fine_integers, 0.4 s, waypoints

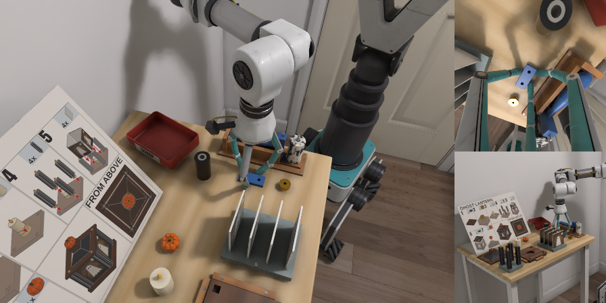R 575 -55 11, 0 0 -100, -93 -36 0, 32, tips 0 -28 199, 17 11 198, -17 11 198. Base. Camera 934 174 598, -49 -41 -77, -64 77 0
57538,-5516,1098,25933,-17691,-14,3248,0,-2803,19881,1653,1083,19793,-1683,1104,19803,0,0,0

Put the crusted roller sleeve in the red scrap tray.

57514,-5534,2522,25929,-17689,-17,3800,0,-3211,19880,2005,1228,19798,-2074,1268,19806,-4,-7,0
